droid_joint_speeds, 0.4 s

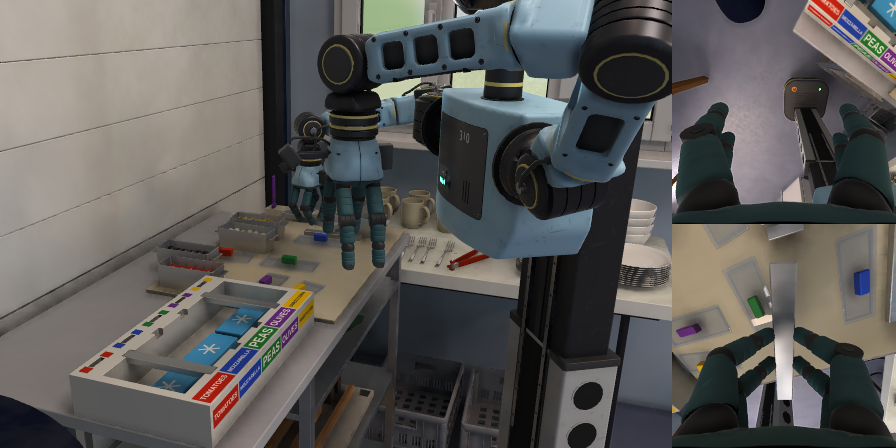R joints 92 114 -102 117 -96 81 -40, 285 -514 134, 0 -1 -100, -73 -68 1, 15, tips 19 -16 130, 19 16 130, -19 16 130, -19 -16 130. L joints -11 131 33 126 -47 79 -42, 347 220 338, 0 0 -100, 0 -100 0, 112, tips 19 66 131, 19 -66 131, -19 -66 131, -19 66 131. Torso joints 783. Base. Camera 521 981 619, -19 -93 -32, -98 19 1

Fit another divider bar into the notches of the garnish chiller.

[0.01, -0.65, -0.06, 0.14, -0.02, -0.03, 0.66, 1.00, 0.000, 0.000, 0.000, 0.000, 0.000, 0.000, 0.000, 0.000, 0.000, 0.000, 0.000, 0.000, 0.00, 0.00, 0.00, 0.00, 0.00, 0.00, 0.00, 0.00, 0.000, 0.000, 0.000, 0.000, 0.000, 0.000, 0.000, 0.000, 0.000, 0.000, 0.000, 0.000, -0.001, 0.000, 0.000, 0.000]
